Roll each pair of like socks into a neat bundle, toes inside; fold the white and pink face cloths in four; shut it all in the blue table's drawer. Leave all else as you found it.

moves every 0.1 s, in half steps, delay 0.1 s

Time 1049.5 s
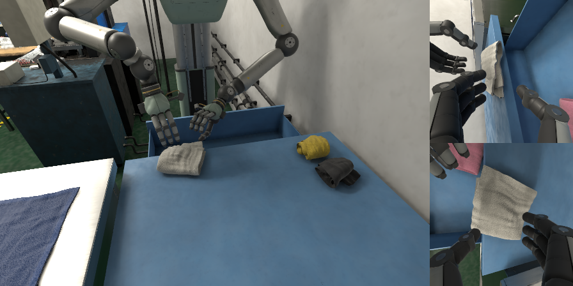C538 R455610401528590466534458416069t500456645i523542647m500543646r477542647e367533457 L480627427451531418516595527049t500534645i523467646m500468646r477468646e577566509

R471500529478480490500
R468506533476482489500
R468508533476484489500
R468510533476482489500
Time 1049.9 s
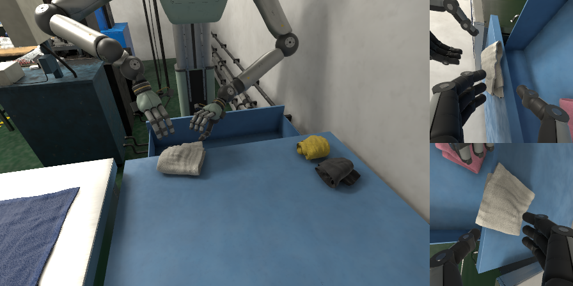C538 R448611408539581456542442430069t500456645i523542647m500543646r477542647e353531470 L480627427451531418516595527049t500534645i523467646m500468646r477468646e577566509

R471508531476482489500
R468510533474484489500
R469508531474484489500
R469510531474484489500
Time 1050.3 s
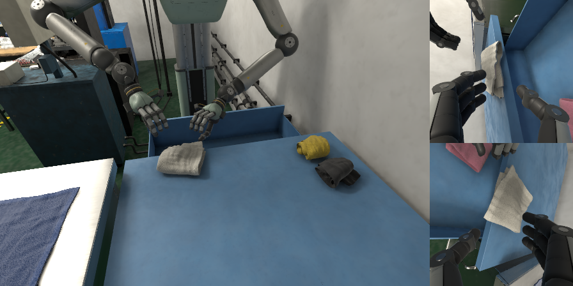C538 R442614414551569449544428447069t500456645i523542647m500543646r477542647e344528482 L480627427451531418516595527049t500534645i523467646m500468646r477468646e577566509

R472512526474486489500
R479522517476490483500
R488528507479494480500
R493534504477496477500
